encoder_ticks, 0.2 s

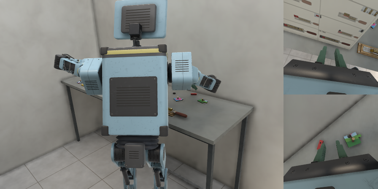R joints 75 41 -55 98 -154 113 102, 552 -372 88, 23 -57 -79, -92 -38 1, 34. L joints 133 62 -124 139 -128 47 58, 435 186 148, 50 -35 -79, -56 -83 1, 27. Torso joints 443. Base. Camera -1142 -196 701, 92 14 -36, 12 -99 -6
2898,2519,1418,3166,298,3332,3207,34,3558,2754,642,3628,589,2581,2707,27,443,0,0,2048

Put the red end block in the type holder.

2913,2500,1410,3129,298,3337,3223,34,3558,2754,642,3627,590,2580,2706,27,443,0,0,2048
